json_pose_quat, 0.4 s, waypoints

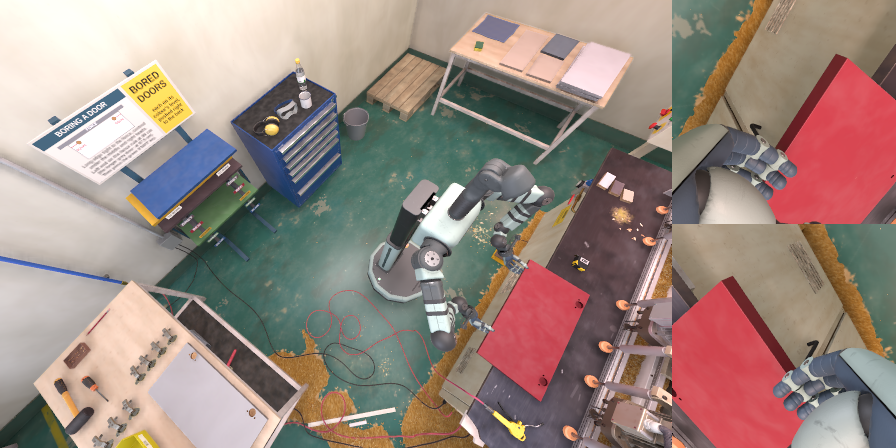R 498 -189 84, 99 12 9, 9 1 -100, 46, tips 13 10 104, 18 68 105, 3 68 105, -10 70 102. L 492 192 81, 99 -11 7, -8 -2 100, 38, tips 12 -14 104, 18 -65 105, 4 -65 105, -10 -65 102. Base. Camera 19 -597 1390, -32 26 -91, 76 65 -8
{"right": {"position": [0.498, -0.189, 0.084], "rotation": [0.554, -0.505, 0.446, -0.488], "gripper": 0.046, "thumb": [0.013, 0.010, 0.104], "index": [0.018, 0.068, 0.105], "middle": [0.003, 0.068, 0.105], "ring": [-0.010, 0.070, 0.102]}, "left": {"position": [0.492, 0.192, 0.081], "rotation": [0.540, 0.515, 0.445, 0.496], "gripper": 0.038, "thumb": [0.012, -0.014, 0.104], "index": [0.018, -0.065, 0.105], "middle": [0.004, -0.065, 0.105], "ring": [-0.010, -0.065, 0.102]}, "base": [0.000, 0.000, 0.000]}

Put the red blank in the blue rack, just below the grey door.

{"right": {"position": [0.494, -0.113, 0.029], "rotation": [0.547, -0.496, 0.454, -0.499], "gripper": 0.039, "thumb": [0.012, 0.014, 0.104], "index": [0.018, 0.064, 0.105], "middle": [0.003, 0.065, 0.105], "ring": [-0.010, 0.065, 0.102]}, "left": {"position": [0.485, 0.112, 0.030], "rotation": [0.535, 0.509, 0.450, 0.502]}}
